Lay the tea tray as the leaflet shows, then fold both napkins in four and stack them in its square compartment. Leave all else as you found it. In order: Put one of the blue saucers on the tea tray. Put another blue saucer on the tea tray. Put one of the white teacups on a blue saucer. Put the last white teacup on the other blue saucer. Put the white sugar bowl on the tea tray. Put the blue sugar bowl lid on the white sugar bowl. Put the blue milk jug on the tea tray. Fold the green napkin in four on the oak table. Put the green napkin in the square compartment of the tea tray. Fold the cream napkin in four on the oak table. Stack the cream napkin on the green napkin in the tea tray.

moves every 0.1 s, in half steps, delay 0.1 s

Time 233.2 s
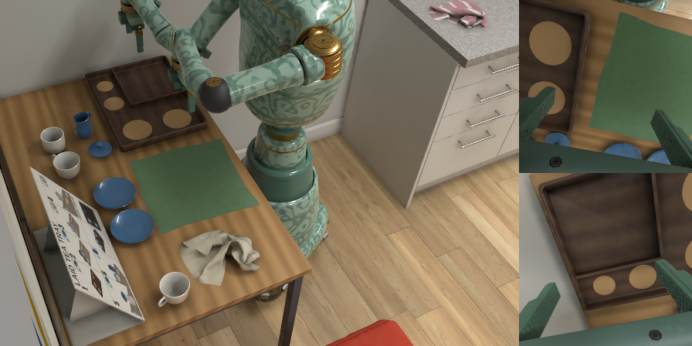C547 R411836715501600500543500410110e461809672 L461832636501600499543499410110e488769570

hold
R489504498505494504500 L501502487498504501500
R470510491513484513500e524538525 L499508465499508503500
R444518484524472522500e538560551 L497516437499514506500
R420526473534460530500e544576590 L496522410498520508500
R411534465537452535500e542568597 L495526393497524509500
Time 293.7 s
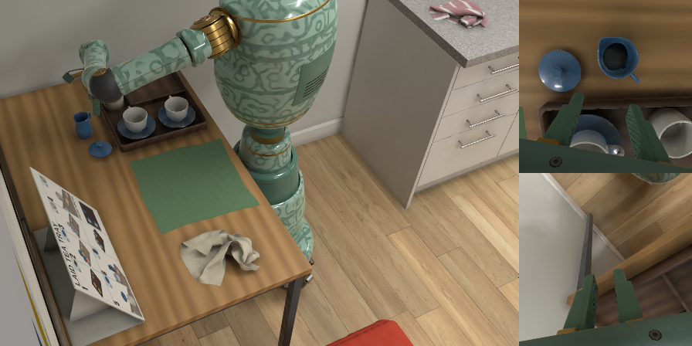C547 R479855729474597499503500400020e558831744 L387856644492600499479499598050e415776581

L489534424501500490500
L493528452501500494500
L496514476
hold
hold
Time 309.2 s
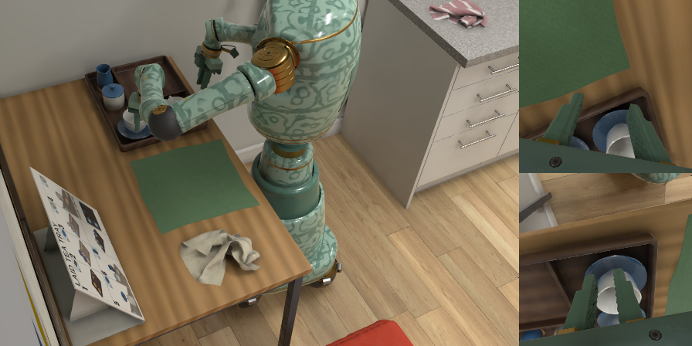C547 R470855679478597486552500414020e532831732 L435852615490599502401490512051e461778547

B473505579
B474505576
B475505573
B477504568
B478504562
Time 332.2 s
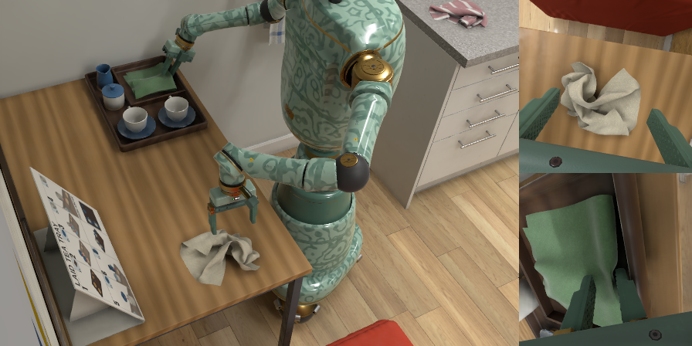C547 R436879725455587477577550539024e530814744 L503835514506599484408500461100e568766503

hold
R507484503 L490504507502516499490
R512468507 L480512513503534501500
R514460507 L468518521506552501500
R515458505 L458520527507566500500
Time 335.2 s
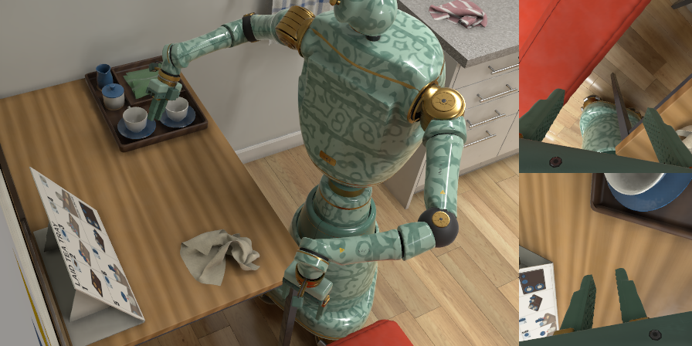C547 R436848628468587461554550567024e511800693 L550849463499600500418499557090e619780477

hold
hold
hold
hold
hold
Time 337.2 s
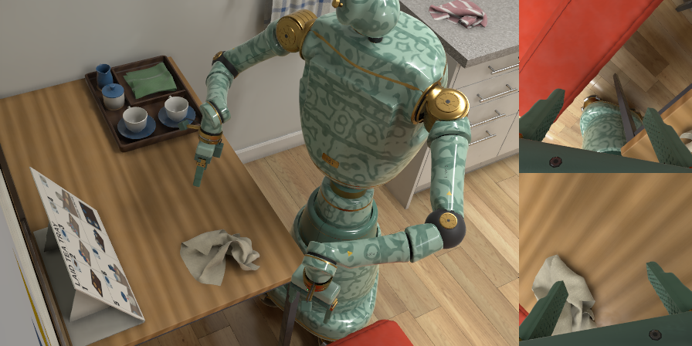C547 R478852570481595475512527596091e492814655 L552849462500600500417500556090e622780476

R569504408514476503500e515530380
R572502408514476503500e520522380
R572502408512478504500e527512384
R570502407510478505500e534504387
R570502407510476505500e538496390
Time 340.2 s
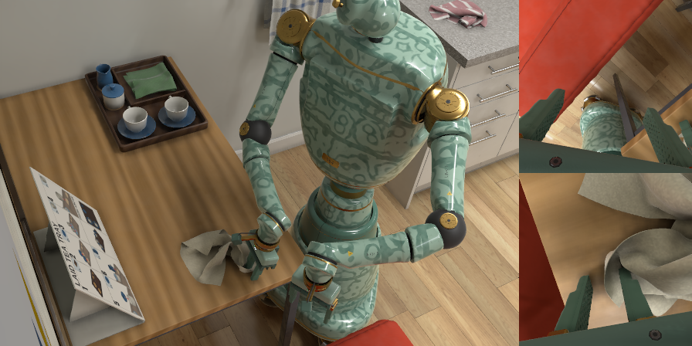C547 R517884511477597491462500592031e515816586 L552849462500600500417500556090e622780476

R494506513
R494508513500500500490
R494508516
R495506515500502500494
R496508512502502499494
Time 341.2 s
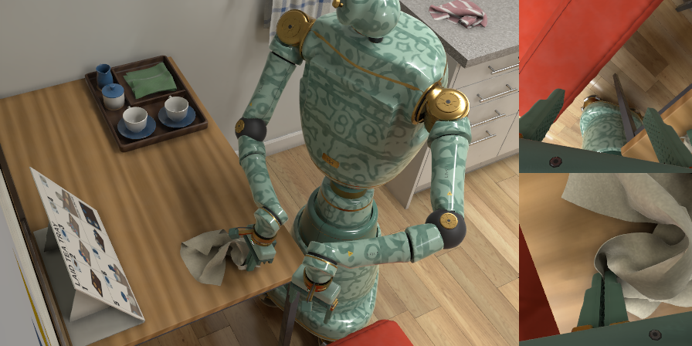C547 R515884515477597490462501592002e512818590 L552849462500600500417500556090e622780476

R499482503
R501476502
R501482502
hold
hold
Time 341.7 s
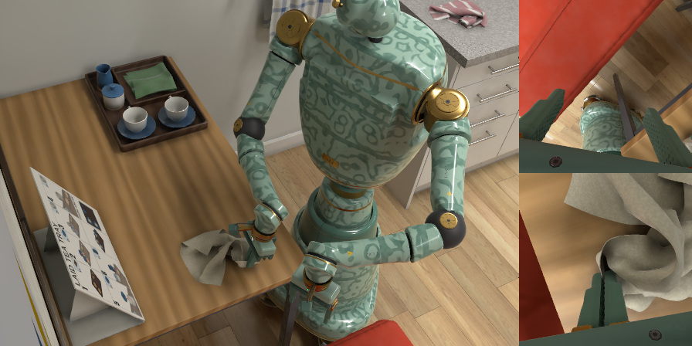C547 R515880516477597490462500593002e511818591 L552849462500600500417500556090e622780476

R502500499
hold
R500496500500498500500
R499478503500486500500
R502460506500470500500
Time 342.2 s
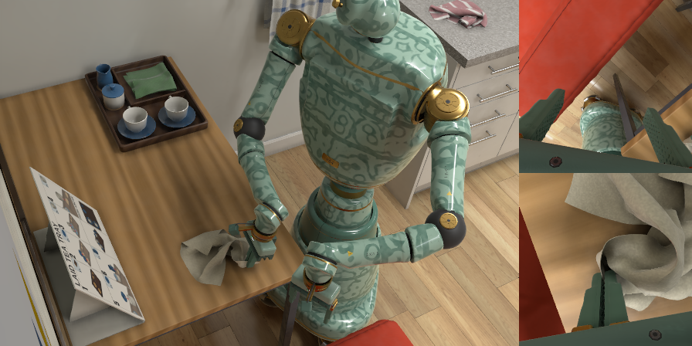C547 R515879515478597491462500592002e511818591 L552849462500600500417500556090e622780476

R512456504501454502500
R527460501501442502500
R539462501500434500500
R546466501500428500500
R550468501500424500500
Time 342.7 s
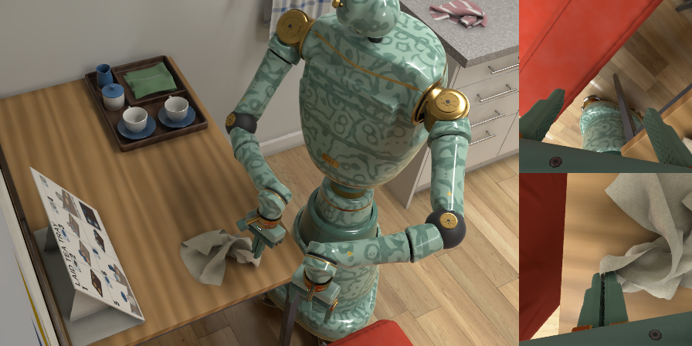C547 R520869516483597481424500566002e504816595 L552849462500600500417500556090e622780476

R550468501500426500500
R543472501500438500500
R532478501500454500500
R518490502500474500500
R506496501
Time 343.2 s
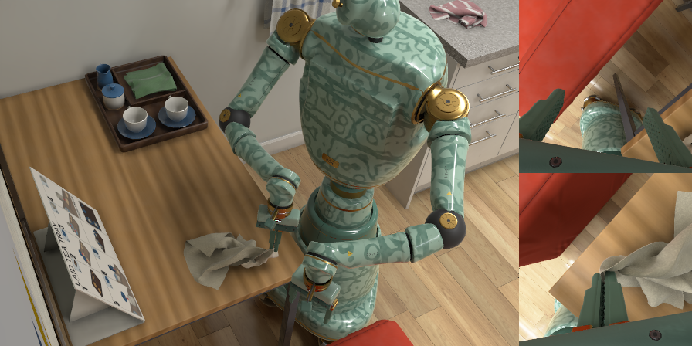C547 R532861516496597475400499510002e500813594 L552849462500600500417500556090e622780476

hold
hold
hold
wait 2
B501499496
B503494484
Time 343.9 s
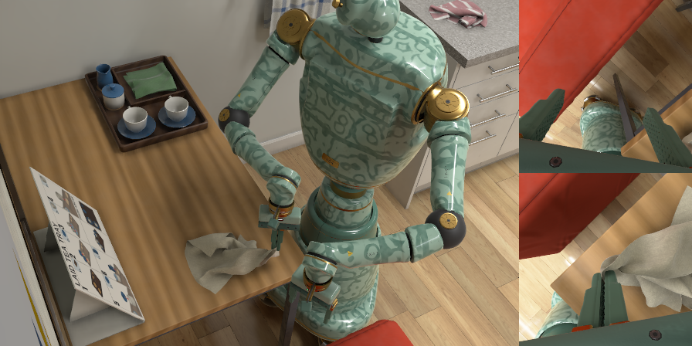C547 R533860516497597474400499506002e500813594 L552849462500600500417500556090e622780476

B506487468
B509482453
R497500502499500498500 B511477442
B511475437
B511475437
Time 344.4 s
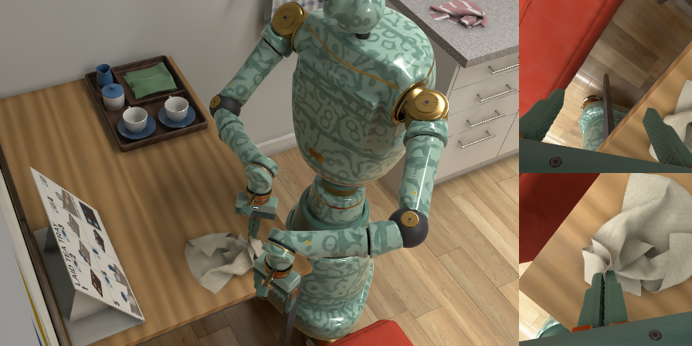C547 R513861528494597475402499520002e491813610 L525849472500600500426500567090e596780476

B511477441
B509480450
B507486464
B504492481
R503498498
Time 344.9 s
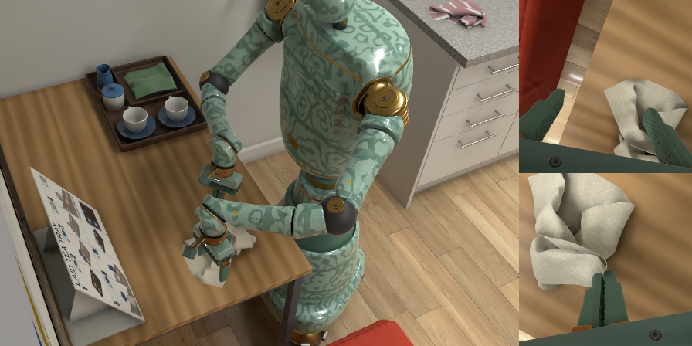C547 R488861551490597476408500539002e484813635 L489849493500600500441500581090e559780483

hold
hold
hold
hold
hold
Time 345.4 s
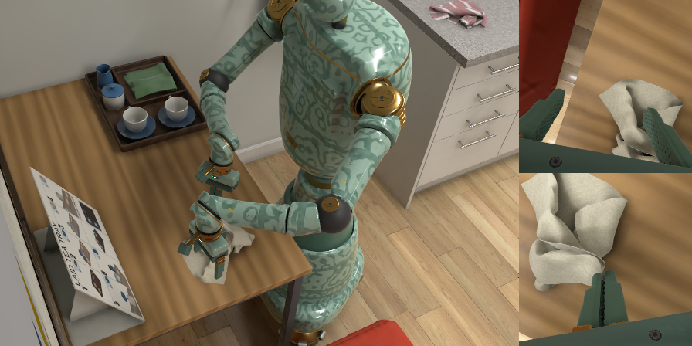C547 R487861552489597477408499540002e483813637 L487849494500600500442500581090e557780483

hold
L501502502500500500460
L505520508
L513544516500498500500
L518568524
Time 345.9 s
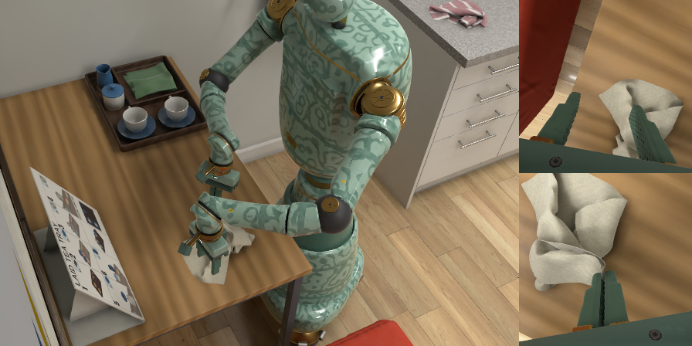C547 R488860552489597477408499540002e483813637 L488851495500600500442500581050e558781484

L522584531500496500500
L525592534
L523588532498498501500
L520576527498498501500
L515562519500498500500
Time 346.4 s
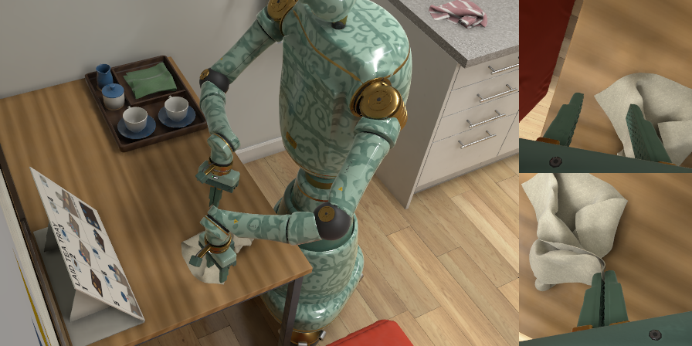C547 R488860552489597477408499540002e483813637 L494874503500600500440500580050e559792488

L509546511
L503530505
L503514501
L501504502501500502490
L495502508500500500500
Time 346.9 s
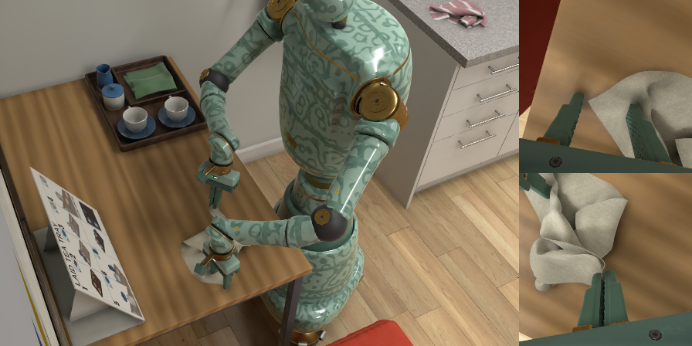C547 R488860552489597477408499540002e483813637 L496885505500600500439500579050e559798491

L492502513499500498490
L490502514
L493502512500500500490
L494502509
L494502509500500500490
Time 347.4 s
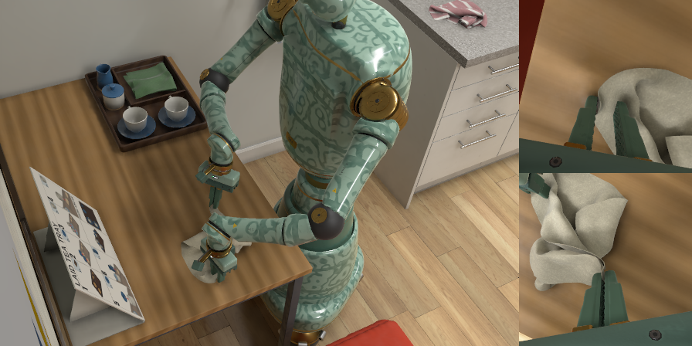C547 R488860552489597477408499540002e483813637 L494885508500600500439500579020e557799493

L493502512500500500490
L494502513500500500495
L495502508500500500495
hold
hold
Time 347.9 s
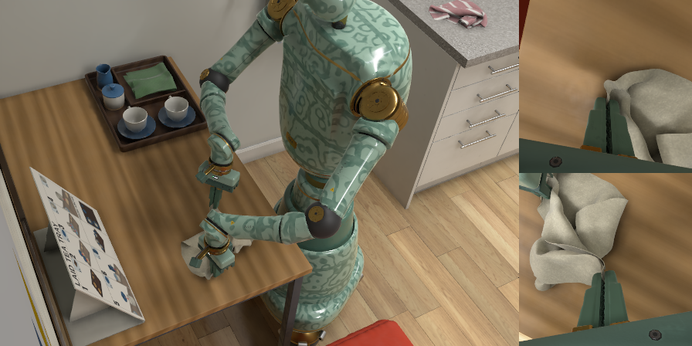C547 R488860552489597477408499540002e483813637 L492885510500600500439500579002e555799494

L501502502
L501496502
L500488500
L500478500
L502472499
L500482500
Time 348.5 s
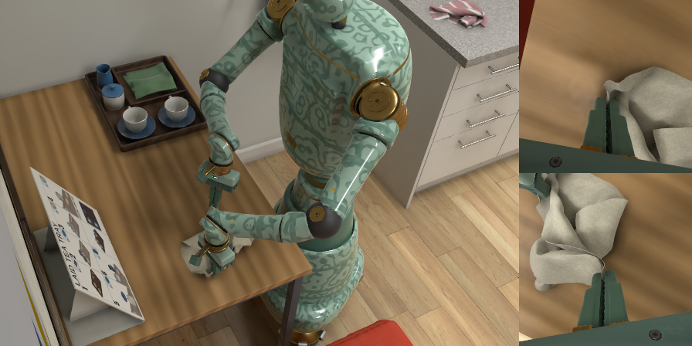C547 R488860552489597477408499540002e483813637 L492882510500600500439500579002e556798493

L500494500
hold
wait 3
L499500503
hold
hold
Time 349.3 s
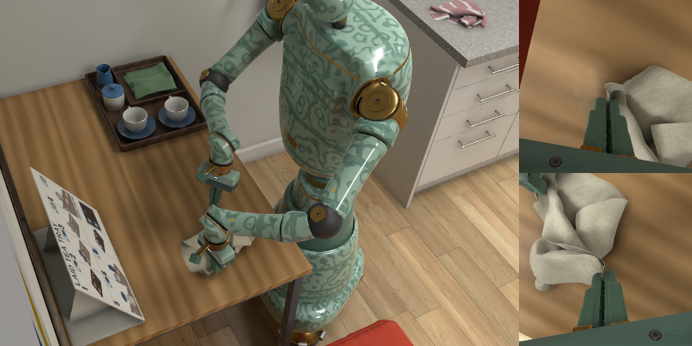C547 R488860552489597477408499540002e483813637 L492880510500600500439500579002e556797493

hold
R497498502501500502500 L498478501499498503500
R492494505501498504500 L496456501501496504500
R485488510500498507500 L493442500501494509500e511468474
R477484515500496512500 L489436502502490513500
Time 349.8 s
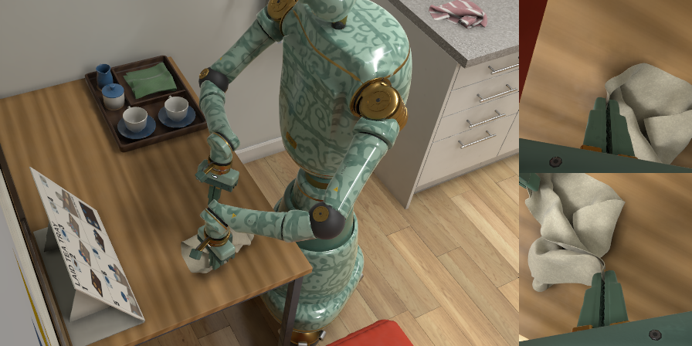C547 R486860553487596477408497539002e483812637 L491874511497600501437498578002e557795491

R458470523500494522500 L482428505501482523500
R439454530500492529500 L474422507498476534500
R429444537500490533500 L470418510497474540500
R424442540501490538500 L469416511497472543500
R422438538501492538500 L469416511497472543500
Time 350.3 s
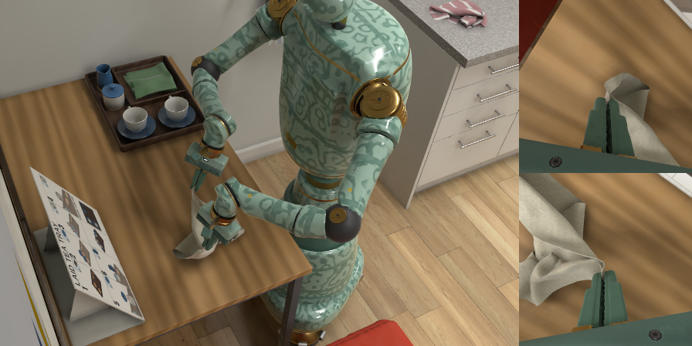C547 R471848561465590475409474532002e476808644 L485853512469595496426479564002e564787483

R425434535500492536500 L469416511497472543500
R432428532497492533500 L469414511495474539500
R438422529496492531500 L469410511492476536500
R444416524495494529500 L468406513490480533500
R449412521494494528500 L468404516488482529500
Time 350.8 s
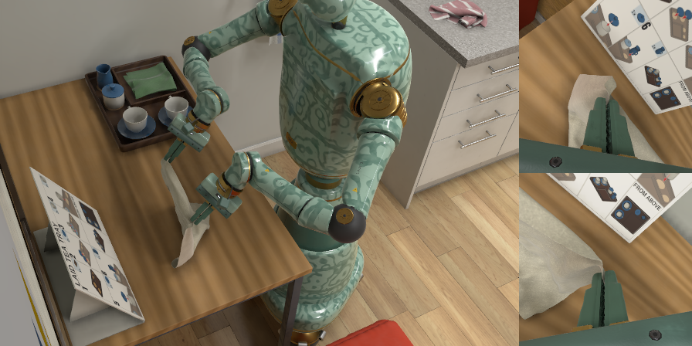C547 R452829569441574469420447527002e469798656 L476829515439577480425453548002e567786481

R454408518495494525500e485468529 L469406518486484526500
R458410516494496523500 L469408518486486523500
R467428512495498518500 L475428514489490519500
R477446508497498514500 L484448508492492513500
R491472504 L493474504495496508500
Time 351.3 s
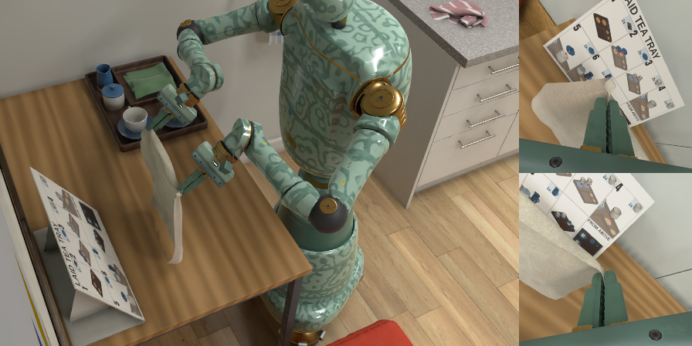C547 R440806574428559463431433527002e464789663 L468806519428559464431443544002e556783485

L498492501
R500498500 L500498500500500500500
hold
hold
hold
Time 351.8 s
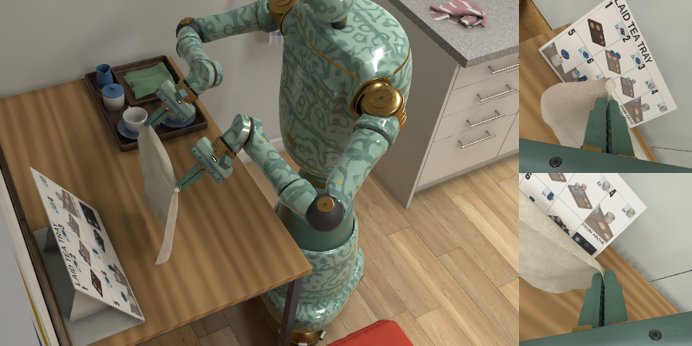C547 R440804574427558463432432527002e464788664 L467804520427557462432442544002e554782486

hold
R501500502
hold
hold
hold
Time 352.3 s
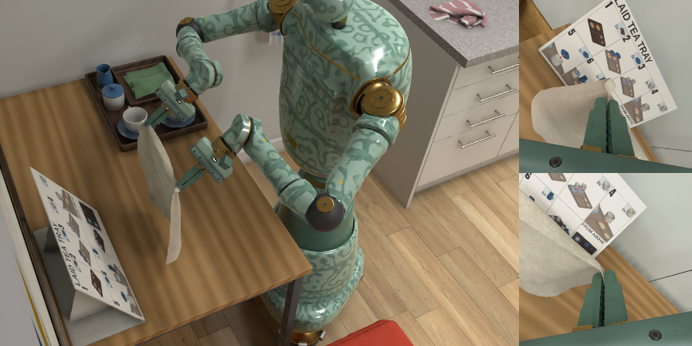C547 R440804574427558463432432527002e464788664 L467804520427557462432442544002e554782486

hold
hold
hold
hold
hold
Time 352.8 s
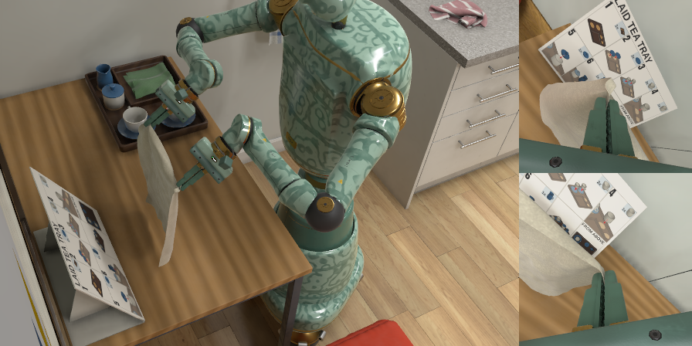C547 R440804574427558463432432527002e464788664 L467804520427557462432442544002e554782486

hold
hold
hold
hold
hold
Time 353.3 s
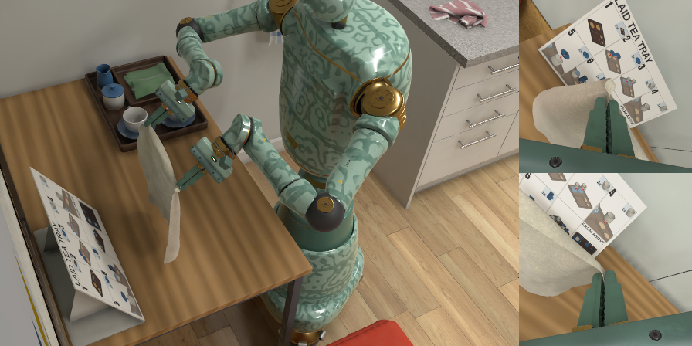C547 R440804574427558463432432527002e464788664 L467804520427557462432442544002e554782486

hold
hold
hold
hold
hold
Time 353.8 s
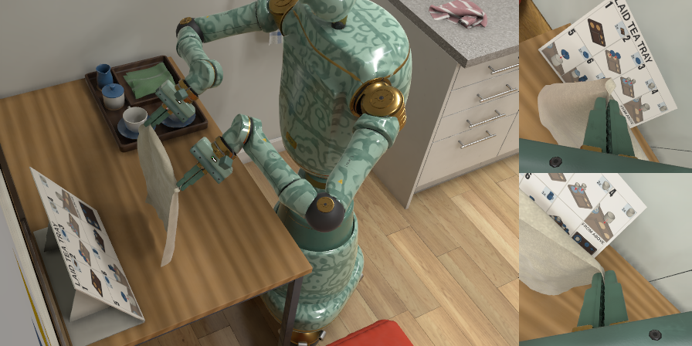C547 R440804574427558463432432527002e464788664 L467804520427557462432442544002e554782486

hold
hold
hold
hold
R479506490501500497500 L480508491502500496500
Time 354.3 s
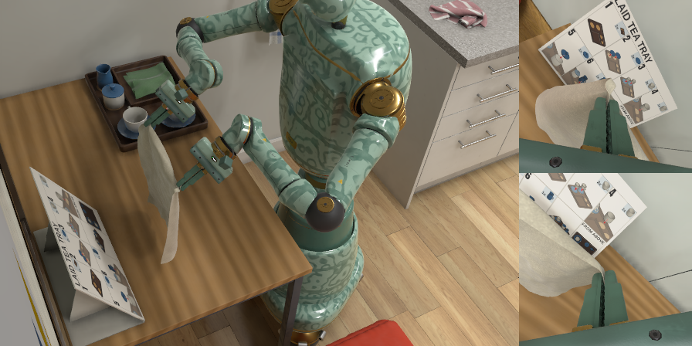C547 R440804574427558463432432527002e464788664 L467804520427557462432442544002e554782486

R461516480503500493500 L462516482505500492500
R459526477505500490500 L456524481505500490500
R471532481507498488500 L467532486507500488500
R504536499507498488500 L504538502507500488500
R539542520506500487500 L539544520507500488500
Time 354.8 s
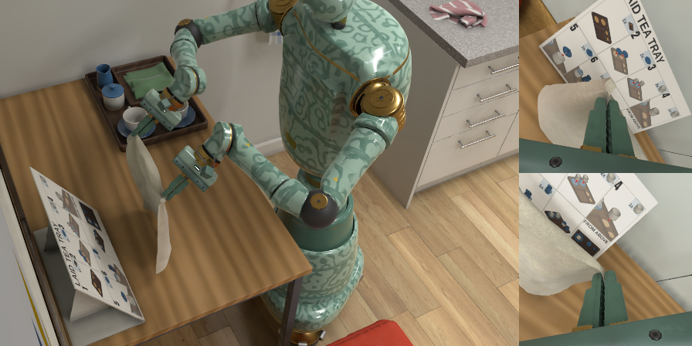C547 R431811570432565465427436523002e463787660 L459811516433565465426446541002e550782488

R560546530506500487500 L558546531507500488500
R568550535507500488500 L566550536506500487500
R568554535508500487500 L568554535506500487500
R565556534507500486500 L565558534506500487500
R564558532506500487500 L562560533506500487500
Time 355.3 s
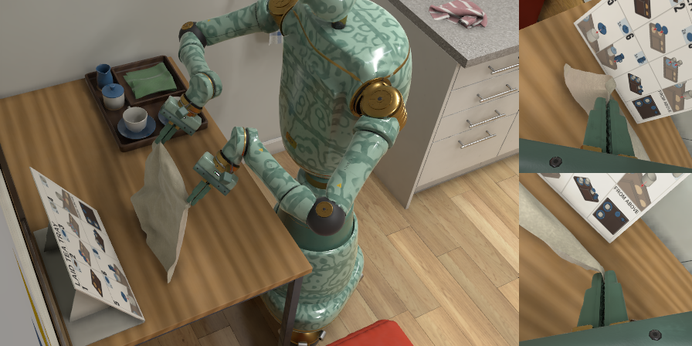C547 R448824578441575469419444519002e466792665 L476824524441574469421453539002e555788488

R564562532507500488500 L561562532507500486500
R561564532508500487500 L560564530508500487500
R558566531507500486500 L558566531507500488500
R557564530506500487500 L557564530506500487500
R558564531507500488500 L558564531506500487500e517524508
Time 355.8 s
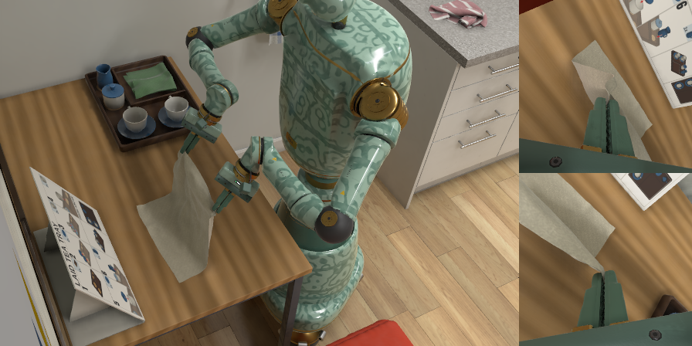C547 R464842587450583474413453516002e471799670 L492842533450583474416460536002e562796489

R560562530507500488500 L558564531506500487500
R560562530506500487500e527532516 L558564531507500488500
R558564531506500487500 L558564531507500488500
R558564531507500488500 L560564530506500487500
R558562531507500488500 L558564531506500487500
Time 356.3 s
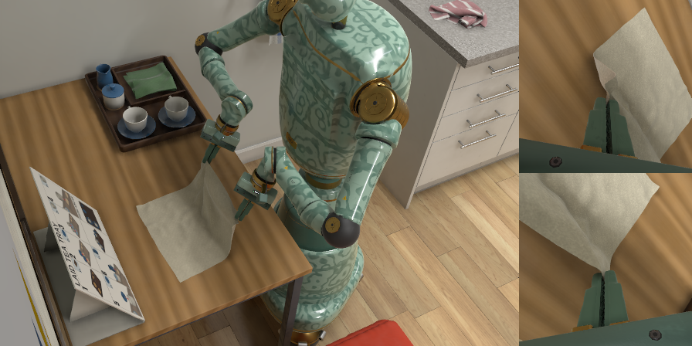C547 R481860595460589479408463514002e477808675 L508860541460589479411468534002e567804491

R560562530507500488500 L557564530507500488500
R555560529507500488500 L553560527507500488500
R548552526506500487500 L549552523507500488500
R539544520506500487500 L539544520505500490500
R529538515505500490500 L530538516505500490500
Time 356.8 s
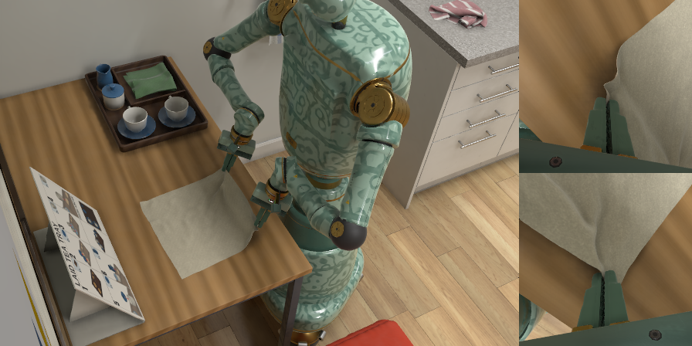C547 R495876603471594485405472512002e484813678 L523876549471594485408477532002e573811495

R525534513505500492500 L525534513505500490500
R524528511505500492518 L521530510505500492518
R514516507 L514516507502500496500
R507504503501500497524 L508504505502500499521
R502498503 L504498502
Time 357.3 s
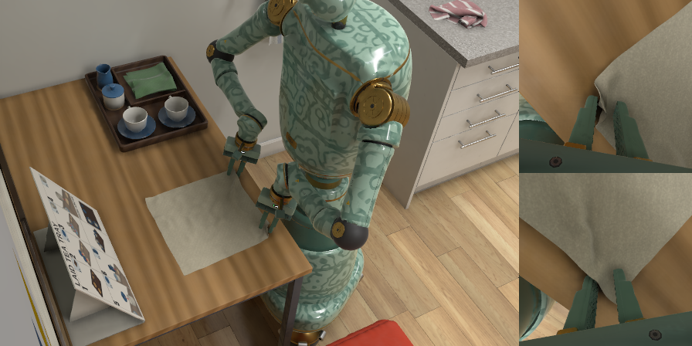C547 R500883605476596488403477511032e486816678 L528883552476596488407481531033e575814497

R507500503 L507500500
hold
hold
L501498502
hold
hold
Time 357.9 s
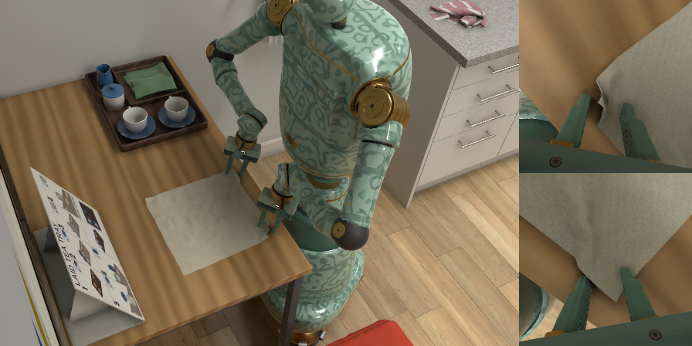C547 R501883606477597488403478511035e486816678 L529883552477597488407482531035e575814497

R503478501 L501478502
R504456502 L503456501e493486490
R500444500500502500500 L504442499
R497442495500504500515 L502438499500496500515
R485442484502512499500 L491438482502482496500
